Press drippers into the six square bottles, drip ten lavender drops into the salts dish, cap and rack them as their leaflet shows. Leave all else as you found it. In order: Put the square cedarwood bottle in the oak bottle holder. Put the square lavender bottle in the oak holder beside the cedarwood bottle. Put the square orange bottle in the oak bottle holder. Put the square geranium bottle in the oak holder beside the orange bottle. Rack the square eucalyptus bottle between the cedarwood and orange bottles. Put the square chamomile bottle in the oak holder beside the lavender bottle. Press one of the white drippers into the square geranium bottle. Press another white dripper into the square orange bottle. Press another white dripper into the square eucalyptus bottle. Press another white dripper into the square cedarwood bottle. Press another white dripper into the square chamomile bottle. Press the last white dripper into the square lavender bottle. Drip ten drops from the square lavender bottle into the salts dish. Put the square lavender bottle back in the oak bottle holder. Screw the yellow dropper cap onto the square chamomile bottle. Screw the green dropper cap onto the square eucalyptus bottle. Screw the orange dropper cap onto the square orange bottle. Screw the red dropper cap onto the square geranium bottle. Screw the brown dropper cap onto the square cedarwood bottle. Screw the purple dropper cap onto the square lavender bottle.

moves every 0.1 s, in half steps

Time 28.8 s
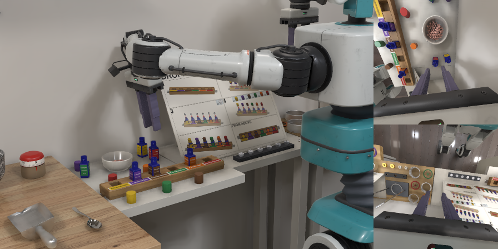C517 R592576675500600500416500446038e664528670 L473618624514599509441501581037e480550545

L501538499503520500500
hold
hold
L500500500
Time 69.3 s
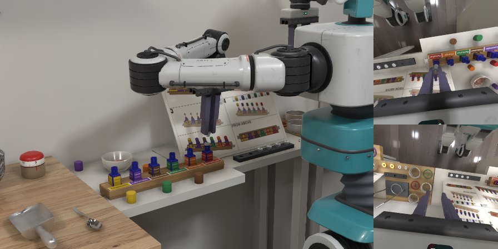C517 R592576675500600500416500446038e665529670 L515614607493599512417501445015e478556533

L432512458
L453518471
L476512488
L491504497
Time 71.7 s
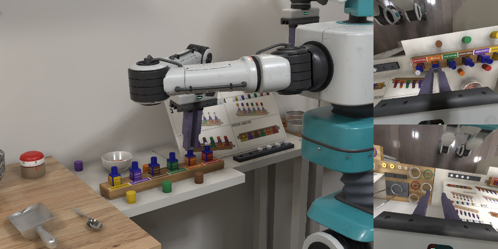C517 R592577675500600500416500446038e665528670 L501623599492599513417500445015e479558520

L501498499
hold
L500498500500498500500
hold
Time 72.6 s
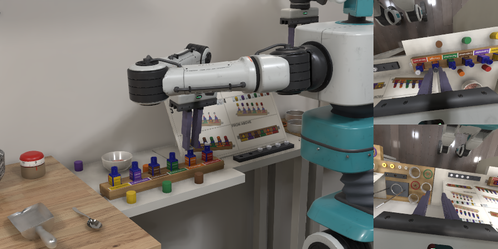C517 R592576675500600500416500446038e665528670 L501623598492599512417500444026e479558520

hold
hold
L501496501
L507472504
L517452511
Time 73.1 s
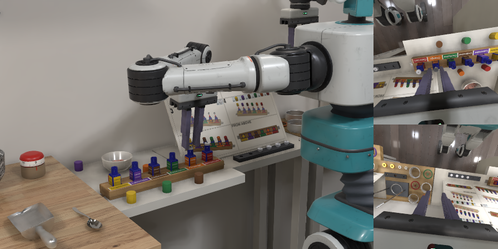C517 R592576675500600500416500446038e665528670 L502622598492599512417500444026e479557521

L546456528
Re499500499 L571470544e495486585
L584486551e501488602
L587496551e510496607
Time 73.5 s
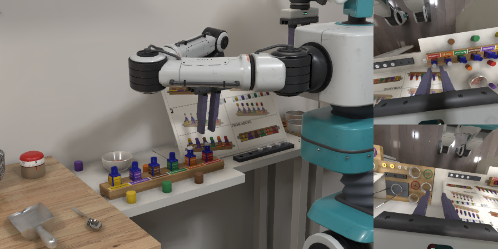C517 R592577675500600500416500446038e664528670 L513613606492599512417500444026e479555538

L588500553e517496606
L587500554e527494607
L587500554e535498604
L588502553e542498597
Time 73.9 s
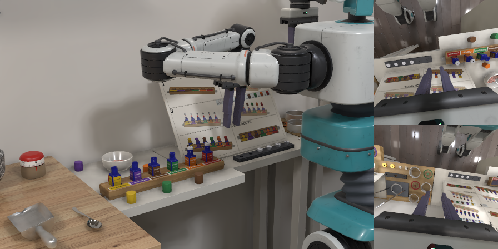C517 R592576675500600500416500446038e665527670 L532612618492599511417499444026e484553562

L587512551e548500591
L583520550
L570546543
L551572531
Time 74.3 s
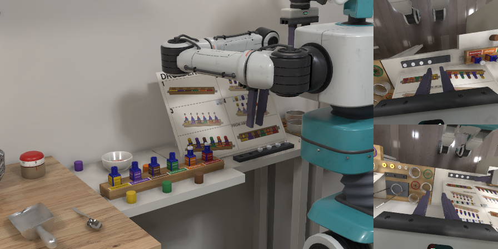C517 R592576675500600500416500446038e664528670 L553618630492599511417499444026e496555581

L527572518
L510558507
L503532503
L500512500
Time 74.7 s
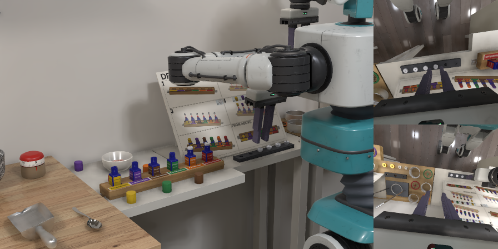C517 R592576675500600500416500446038e664528670 L556630632492599511417500444026e499562584

hold
hold
hold
hold
hold
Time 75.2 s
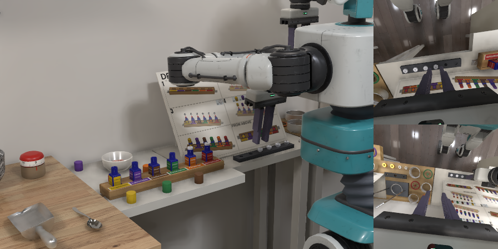C517 R592576675500600500416500446038e664528670 L556631632492599512417500444026e498563584

L500512500
L500526500
L499528499
L499522499
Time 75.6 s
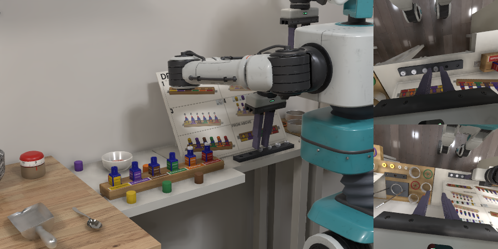C517 R592576675500600500416500446038e664528670 L556635632492599512417500444026e499565584

L500514500
hold
L500500500
hold
L500498500500500500474
hold
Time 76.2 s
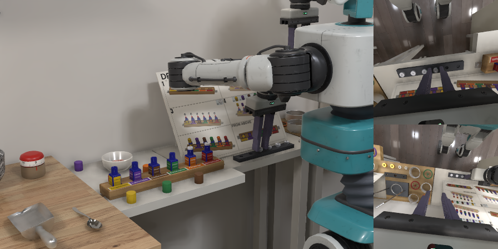C517 R592576675500600500416500446038e664528670 L556637632492599512417500444026e499566583

L500500500
hold
hold
hold
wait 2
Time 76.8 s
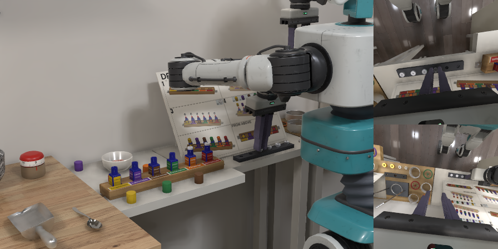C517 R592576675500600500416500446038e664528670 L556637632492599512417500444015e499566583

L500474500
L497446500e493466499
L486424492e487454490
L473412482e476450476
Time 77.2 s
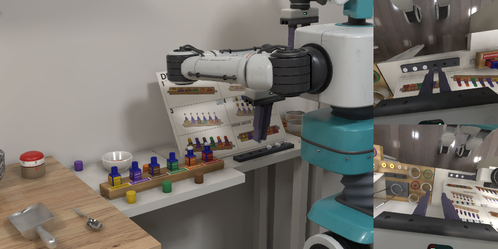C517 R592576675500600500416500446038e664528670 L555626631492599512417500444015e497560583

L449426467
L427452454
L412474447
L407492443
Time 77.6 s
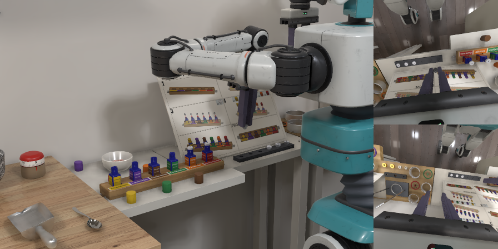C517 R592576675500600500416500446038e665528670 L540614622493599512417501444015e487554567

L407500443
L407502443
L407502443
L407500443e484496384
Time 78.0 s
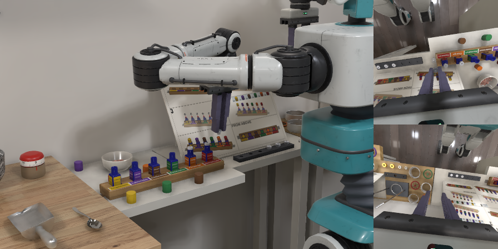C517 R592576675500600500416500446038e665528670 L520614610493599512417501444015e479556542

L407500443
L407500443
L409504445
L413506446
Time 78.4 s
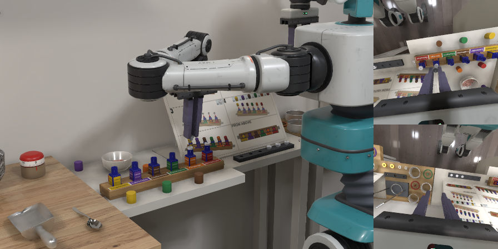C517 R592577675500600500416500446038e665528670 L500614597493599512417501444015e480556518

L430512457
L453518471
L477514486
hold
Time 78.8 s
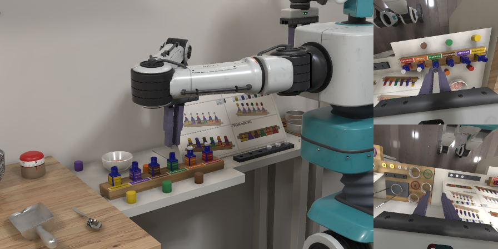C517 R592576675500600500416500446038e665528670 L489617590493599512417500444015e482556508

hold
hold
hold
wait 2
L500512500
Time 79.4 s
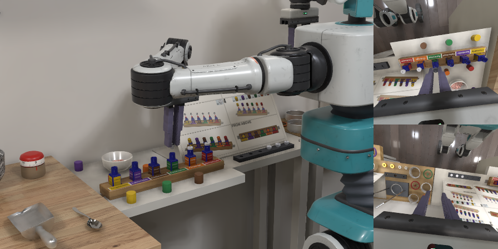C517 R592576675500600500416500446038e665528670 L489617590492599512417500444015e482556508

L500522500500502500500
L500526500
L501522499
L500512500
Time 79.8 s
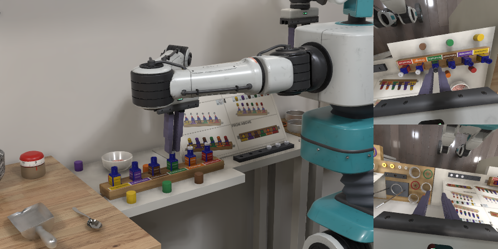C517 R592576675500600500416500446038e665528670 L489622590492599512417500445015e482557508

L500504500
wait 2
L500510500
L500518500
L501522499
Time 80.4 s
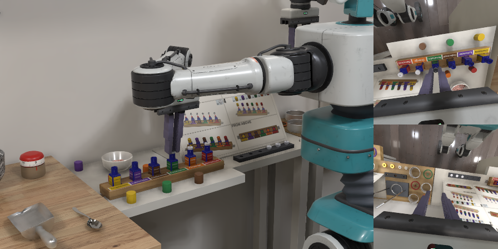C517 R592576675500600500416500446038e665528670 L489623590492599512417500445015e482557508

L501524499
L501526499
L501522499
L501512499
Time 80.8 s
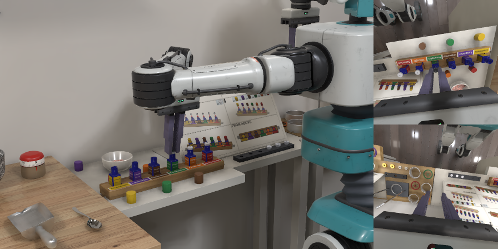C517 R593576675500600500416500446038e665528670 L489623590491599513417500445015e482557508

L501500499
L501498499
hold
L500498500
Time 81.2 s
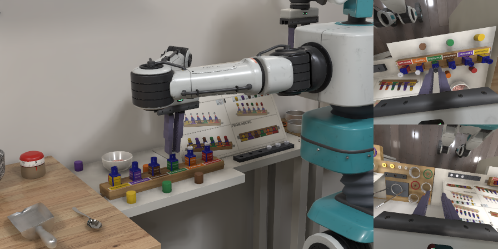C517 R592576675500600500416500446038e665528670 L489623590492599512417500445015e482557508

hold
L500498500500500500511
hold
hold
hold
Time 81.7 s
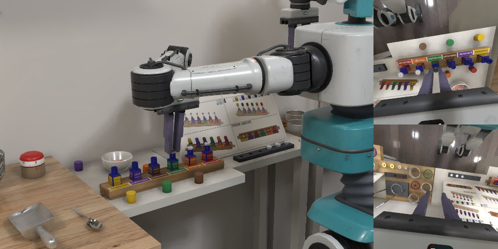C517 R592576675500600500416500446038e665528670 L489622590492599512417500445025e482557508

hold
hold
L500498500
L501478501
L509456506
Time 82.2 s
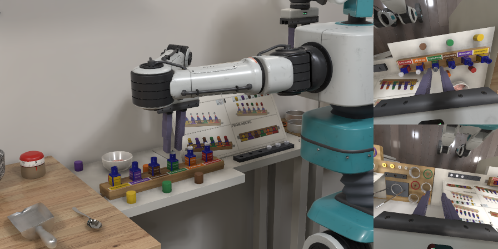C517 R592576675500600500416500446038e665528670 L489620590492599512417500445026e482557508

L531448519
Re500502500 L556456535e485486555
L573484546
L581510551
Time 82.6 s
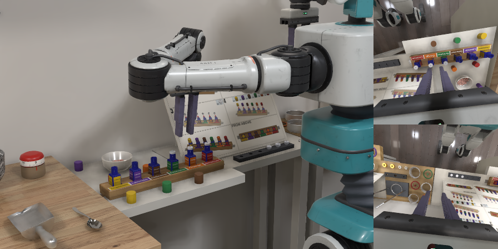C517 R592576675500600500416500446038e664528670 L500612597492599512417500445026e480555519

L584524551
L584526551
L584524551e504502599
L584524551
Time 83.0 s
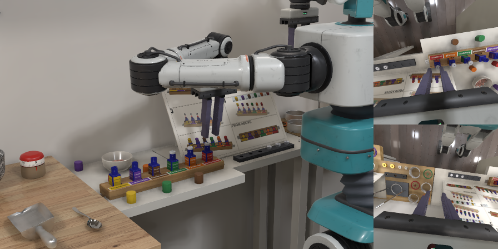C517 R592576675500600500416500446038e664528670 L518617608492599511417499445026e479556541

L585524553
L585524553
L584524551
L583524553501500499500
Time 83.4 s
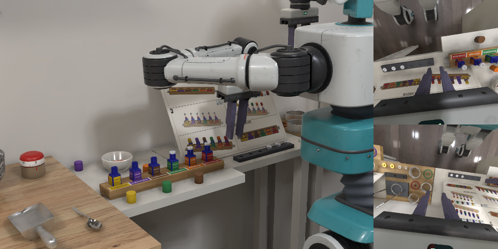C517 R592576675500600500416500446038e664528670 L537623620492599511417499445026e485559564

L583524553
L581524551e556512583
L581522549e556506574
L577520547
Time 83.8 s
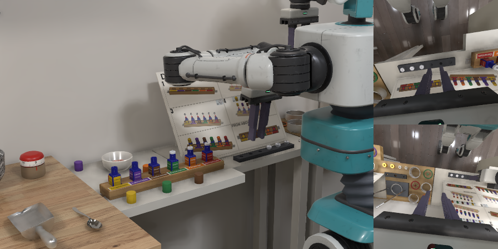C517 R592577675500600500416500446038e664529670 L555628631492599511417499444026e498562583

L558516537
L538510524
L519506510
hold
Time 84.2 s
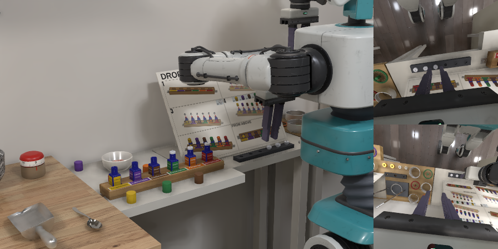C517 R592576675500600500416500446038e664529670 L565630637492599511417500444026e505563591

hold
hold
hold
hold
hold
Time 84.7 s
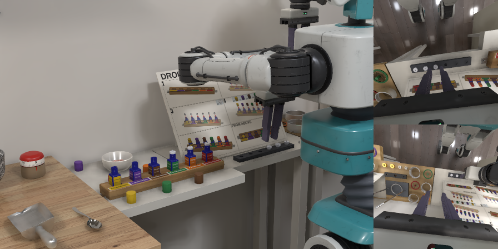C517 R592576675500600500416500446038e664529670 L564630637492599512417500445026e505563590

L500514500
L499526501
L499528501
L500522500
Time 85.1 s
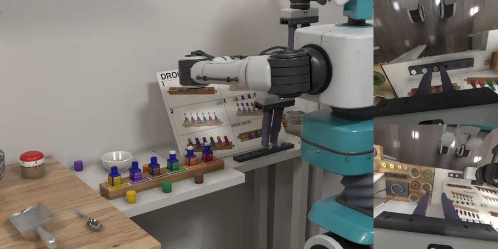C517 R592576675500600500416500446038e664529670 L564635637492599512417500445026e505566590

L500514500
hold
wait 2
L501500499500500500474
hold
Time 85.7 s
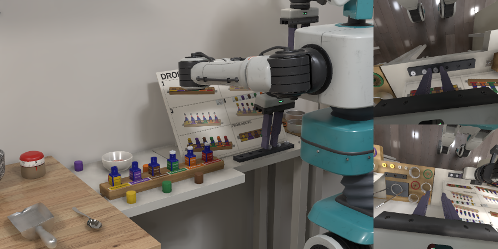C517 R592576675500600500416500446038e664529670 L564637637492599512417500445026e505567590

L500500500
hold
hold
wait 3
L500474500
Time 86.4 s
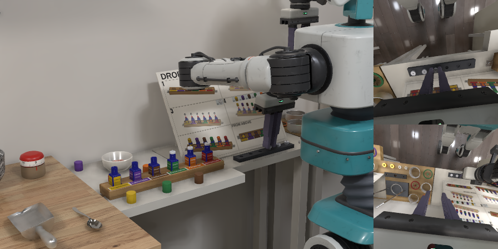C517 R592576675500600500416500446038e664529670 L564637637492599512417500445015e505567590

L499446499
L486424492
L470412482
L449426467e457454461
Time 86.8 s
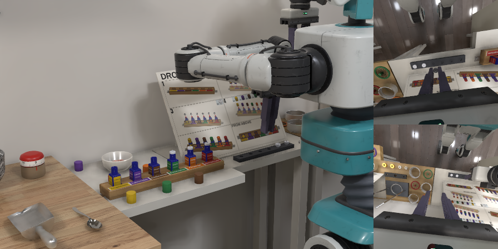C517 R592577675500600500416500446038e664529670 L561621635493599512417501445015e502559588

L427450454
L414476444
L409494442
L409500442
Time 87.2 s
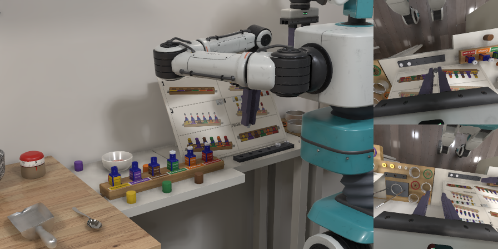C517 R592577675500600500416500446038e664529670 L543614624493599512417501445015e489556571

L407500443
L407500443499498501500
L407502440
L407502440e479494384
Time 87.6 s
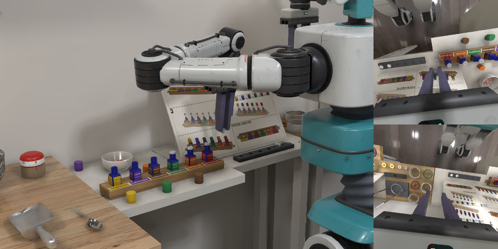C517 R592576675500600500416500446038e665529670 L523614611493599512417501444015e480557546

L407500443
L407500443
L409502442
L409500442
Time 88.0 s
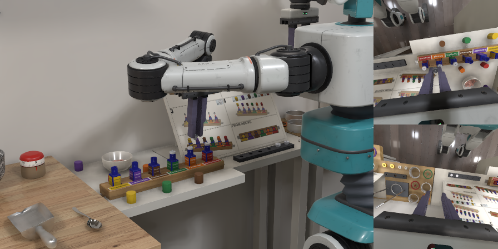C517 R592577675500600500416500446038e665529670 L503614598493599512417501444015e479557521

L409500442
L407502443
L412506444
L430512457
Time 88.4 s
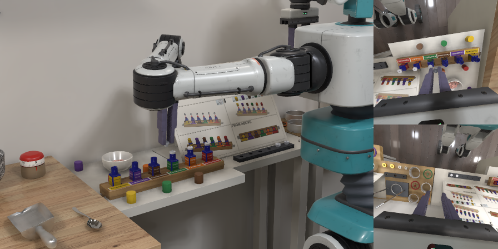C517 R592576675500600500416500446038e665529670 L483615585493599512417501444015e484556503

L453518471
L477512486
L493504496
hold
